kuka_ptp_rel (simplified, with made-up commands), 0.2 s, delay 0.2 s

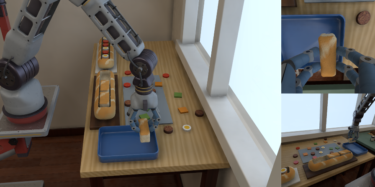R joints 22 27 113 0 40 -23, 741 -190 104, 1 0 -100, 100 0 1, 31, tips 18 -23 146, 18 23 146, -18 23 146, -18 -23 146. Torso joints 427. Base. Camera 651 -1032 779, 8 84 -54, 100 -9 0

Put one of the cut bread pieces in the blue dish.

PTP_REL {A1 -0.12, A2 1.78, A3 0.62, A4 0.02, A5 -2.40, A6 0.09}
GRIP(16.2)
